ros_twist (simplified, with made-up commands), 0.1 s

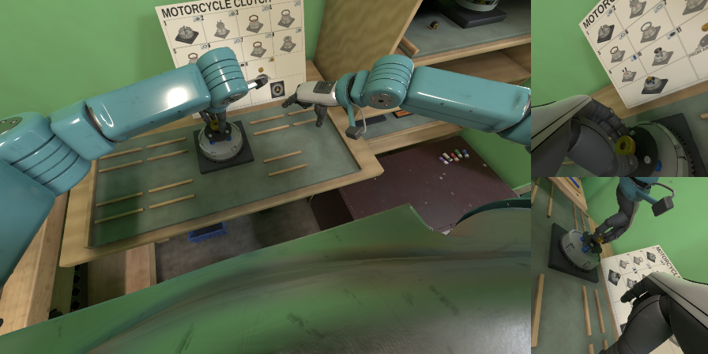R 469 -231 125, 32 0 -95, 67 70 23, 64, tips 15 -7 124, 15 100 125, 7 44 74. L 510 -2 119, 0 -1 -100, -87 -49 0, 26, tips 15 -26 125, 24 -67 125, 7 -67 126. Base. Camera 113 -19 530, 44 -14 -89, -29 -96 0

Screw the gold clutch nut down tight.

right_twist: {linear: {x: 0.000, y: 0.000, z: 0.000}, angular: {x: 0.00, y: 0.00, z: 0.00}}
right_gripper: {position: 0.064}
right_thumb: {thumb_x: 0.000, thumb_y: 0.000, thumb_z: 0.000}
right_index: {index_x: 0.000, index_y: 0.000, index_z: 0.000}
right_middle: {middle_x: 0.000, middle_y: 0.000, middle_z: 0.000}
left_twist: {linear: {x: -0.002, y: -0.003, z: 0.005}, angular: {x: 0.01, y: -0.03, z: 1.31}}
left_gripper: {position: 0.020}
left_thumb: {thumb_x: 0.004, thumb_y: -0.063, thumb_z: -0.014}
left_index: {index_x: -0.005, index_y: 0.013, index_z: -0.005}
left_middle: {middle_x: -0.009, middle_y: 0.025, middle_z: -0.014}
cmd_vel: {linear: {x: 0.000, y: 0.000}, angular: {z: 0.00}}
